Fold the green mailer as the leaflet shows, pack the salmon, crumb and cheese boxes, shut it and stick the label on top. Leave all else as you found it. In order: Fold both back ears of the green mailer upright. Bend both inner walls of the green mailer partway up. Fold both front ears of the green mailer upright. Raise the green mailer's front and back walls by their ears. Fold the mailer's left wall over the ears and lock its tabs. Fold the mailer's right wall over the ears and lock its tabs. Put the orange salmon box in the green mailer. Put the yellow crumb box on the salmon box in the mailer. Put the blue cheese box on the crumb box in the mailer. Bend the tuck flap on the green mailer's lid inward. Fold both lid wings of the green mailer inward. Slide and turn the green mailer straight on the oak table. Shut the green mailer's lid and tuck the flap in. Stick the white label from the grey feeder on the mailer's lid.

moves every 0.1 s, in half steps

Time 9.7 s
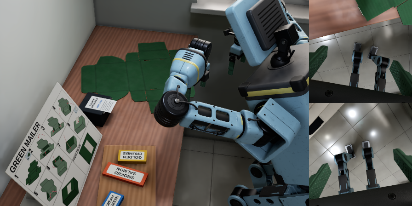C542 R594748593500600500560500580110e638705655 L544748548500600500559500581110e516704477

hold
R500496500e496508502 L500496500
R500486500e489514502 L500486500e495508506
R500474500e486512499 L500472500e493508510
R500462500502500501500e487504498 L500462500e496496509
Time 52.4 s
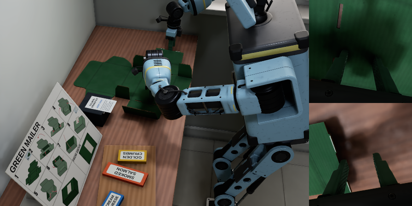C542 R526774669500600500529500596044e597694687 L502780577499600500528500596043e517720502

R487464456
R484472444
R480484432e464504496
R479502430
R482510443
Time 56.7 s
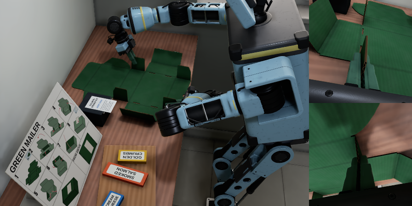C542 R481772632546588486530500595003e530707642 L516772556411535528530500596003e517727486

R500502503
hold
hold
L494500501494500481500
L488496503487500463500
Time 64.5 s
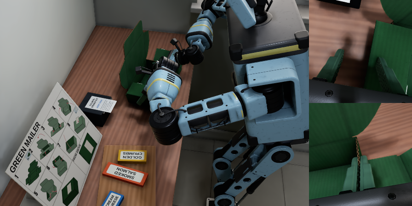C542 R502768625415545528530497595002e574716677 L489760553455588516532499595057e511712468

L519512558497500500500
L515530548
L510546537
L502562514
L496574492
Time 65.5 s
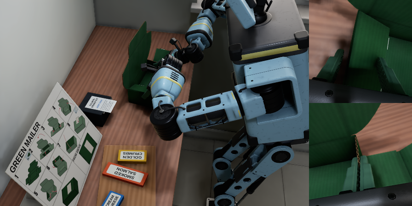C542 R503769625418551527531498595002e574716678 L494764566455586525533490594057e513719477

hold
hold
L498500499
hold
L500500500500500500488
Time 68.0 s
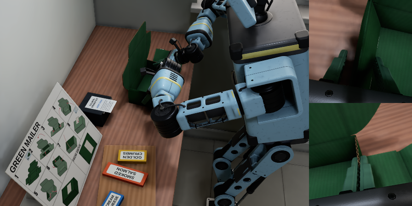C542 R503769624418551527530498595002e574715677 L493772564455588514532501595046e514719480

L499520494
L499524492
L498524489
L499518492
hold
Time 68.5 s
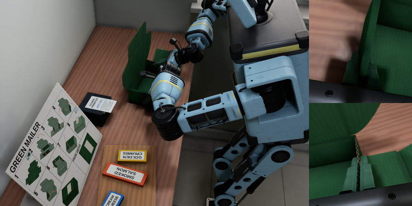C542 R503769624418551527530498595002e574715677 L493775563455588515531501595009e514721478

hold
hold
hold
L501524498
L501536498
L501542498
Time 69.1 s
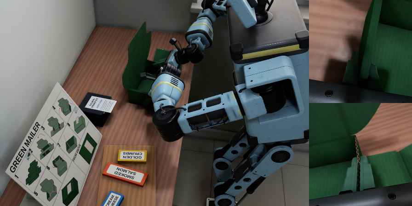C542 R503769624418551527530498595002e574715677 L493777563454588515531500595009e515722478

L501544498e504512505
L501544498
hold
hold
L497536500499500504500
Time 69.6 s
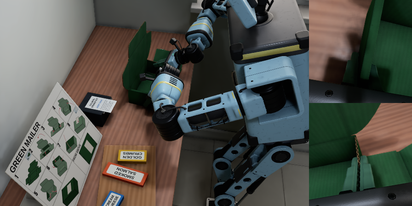C542 R503769624418551527530498595002e574716677 L493778563457589513531501595009e515722479

hold
hold
R494504505503500502540 L497516500
R496500505502500501540 L497500500
R503480502499500494534 L497496500
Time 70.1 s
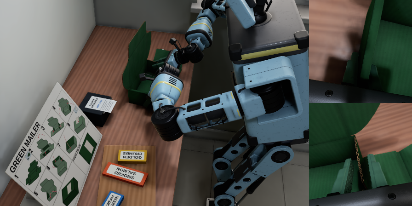C542 R503769624419552527530498595033e574716677 L493778563457589513531501595010e514722479

R511454498497502490500
R516444495495502486500
R513450499495500484500 L498500499
R496472529491494481500 L490500493499496502500
R483494562489488477500 L483500485499492502500
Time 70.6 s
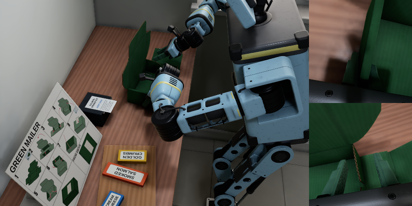C542 R505757628427565522528500596046e578707681 L492777562455588513530501596009e514722478

R475504583484484474500 L480502480499488502500
R473502589483484473500 L480502480500488500500
R472500591483484473500 L480502480500488500500
R474502587484482474500 L478502482499488502500
R477514580483484475500 L478502482499488502500
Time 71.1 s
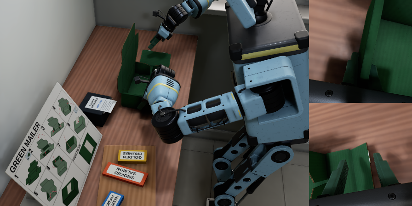C542 R498758652444583501515509599046e594694687 L486777557454588508519501598009e515722476

R479530566485486479500 L480500480500488500500
R487548542487492488500 L480502480500490500500e497492493
R495560516491496496500 L482502484499490502500
R502544501 L490502490
R501518498 L498504496
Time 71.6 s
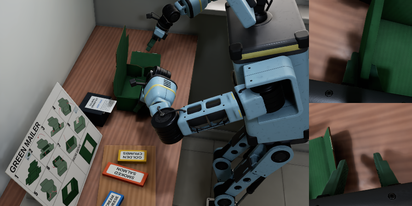C542 R495769659451587491510516598046e592695686 L482778553453588504511501599009e514721474

R501504498
L500504500
hold
hold
R495528489498500499500
R493552475497500498500e470514493
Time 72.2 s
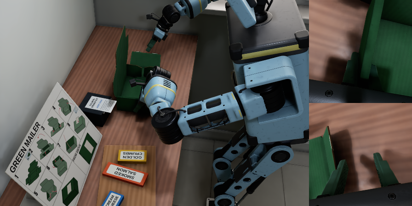C542 R495771659451587491511517598046e591696686 L482778553453588504511501599009e514721474

R491546454
R492520440
R497510436
R497506446
R495494462
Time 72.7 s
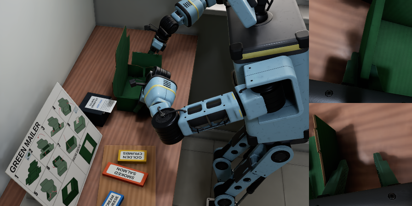C542 R493777645451587490511518598045e583700684 L482778553454589505512501599009e514721474

R498482472
R499468474501500498500
R498456469504498498500
R496452460508498499500
R497452453511500498500
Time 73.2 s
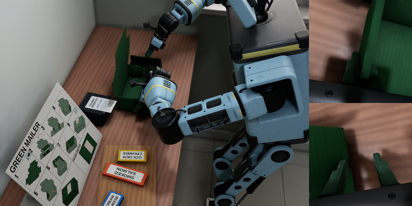C542 R492768638452587494511513598045e580699683 L482778553454589505512501599009e514721474

R497460446515500496500e452496485
R496470438517498497500
R495484432506498499500
R496498430493498500500
R496508433487498498500
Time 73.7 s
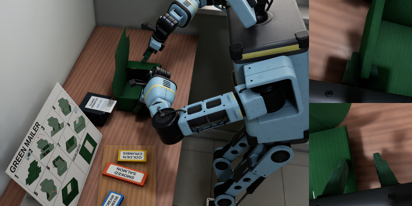C542 R490760624452588500511506599045e568700679 L482778553454589505512501599009e514721474

R497516439487498498500
R496520450
R496522460501500498500 L498500503499498504500
R496524478514500498500e460510476
R497530490521500495500e462508475
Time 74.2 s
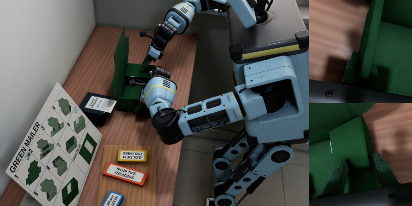C542 R489764610452588498511509599046e559704673 L482778553454589505512501599009e514721474

R499534502517500497500e475512480
R501534506508500499500 L497500500
R504536515504500498500
R502528518
R501518516
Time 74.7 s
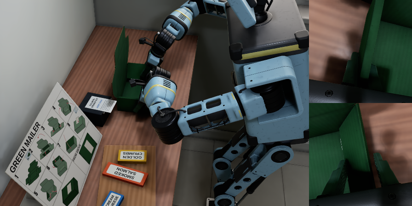C542 R489772612453588505511501599046e557707671 L482778553454589505511501599009e514721474

hold
hold
hold
R501510506500500500462
R501520508
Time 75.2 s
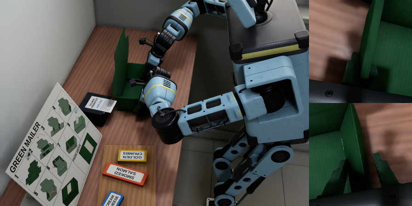C542 R489773613453588504511501599044e558708672 L482778553454589505511501599009e514721474

R503524507
R503524510
R503518507
R502514504501500498500
hold
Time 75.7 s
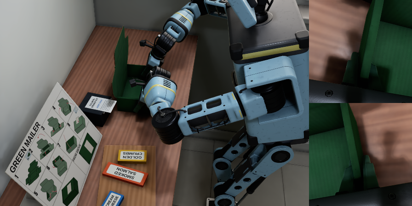C542 R489776614453588506511500599009e559709672 L482778553454589504511501599009e514721474

R503514502
hold
hold
R502526501
R502538501
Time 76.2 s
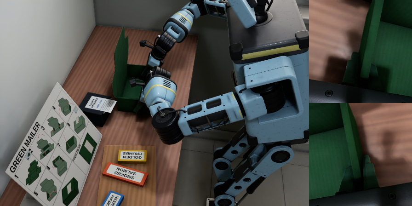C542 R489776614453588506511499599010e559709671 L482778553454589504511501599009e514721474

R503544500
R501546498
R501544498
hold
R500538500
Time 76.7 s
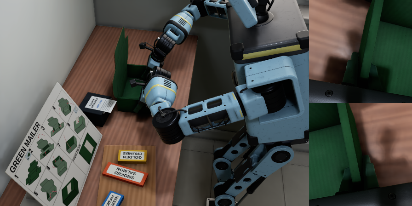C542 R490779614454589506511499599010e558711671 L483778553454589504511501599009e514721474

hold
hold
R500532500498500503535 L494502501500500503540
R499526502499500504500 L494502501500500503540
R496524505506498512500e501508498 L494502501498500503540
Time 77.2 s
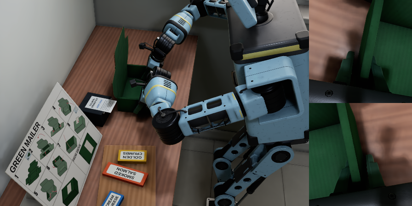C542 R490779614455589506511499599028e558711671 L483778553454589505511501599030e514721474

R490522510515498521500 L494502501498500503540
R489522512519498521500 L491498499495500511538
R491524513518500520500 L488496496489502519500
R493526510513500517500 L485496497485502521500
R495524506 L488500496486500519500
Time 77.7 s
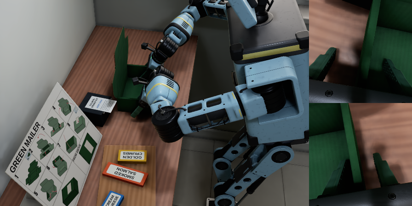C542 R488777615446583515511489599044e557711670 L481776552445583499511509599083e514720477

R499498504501500508500 L491516499491500513500
R502464504498500506500 L493532500
R508424496493500500500 L496534499
R520402492484500491500e517448525 L497528498
R526404512483500490500e535442533 L497500498499498504500
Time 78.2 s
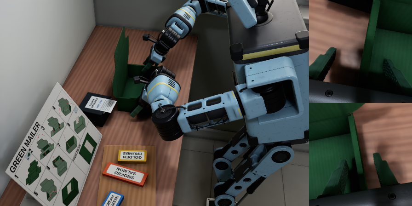C542 R491764615449585511511494599044e559705673 L480776552442582497512512599083e514721478

R525410538488500496500e557448541 L498468499500498503500
R523422564494500505500e577454543 L509428504507498497500
R524434579497500510500 L526406504512500487500
R520444581501500513500 L533414489510508475500e488460462
R517456572502500511500 L529432469505520472500e491460444
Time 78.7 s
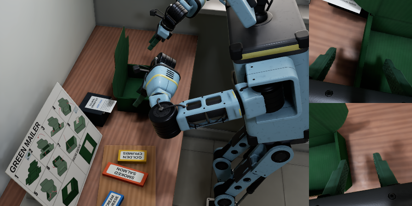C542 R498744631445583506511500599044e580693684 L485759551451587502514505599083e511713473

R508474543 L522456449498530472500
L515476435494536471500
L510488418491538471500
L505492407492534474500
L498496400494522478500
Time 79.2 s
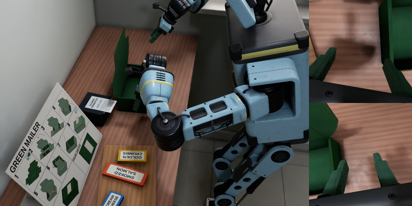C542 R499740637443582506511500599044e586691686 L488752535474596509542503591083e514707452

L491502397493508483500e530484421
L485508395495498486500e534486426
L481512397495492489500e535490431
L479514396495490489500
L476510396496490492500
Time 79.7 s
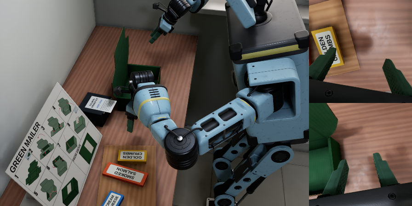C542 R499740637443582506511500599044e586692686 L484753504489599505544500590083e523704432

L476510396496490492500
L479510396496490492500
L479510396496490492500
L479514399494490491500
L481526407496490492500e526494474
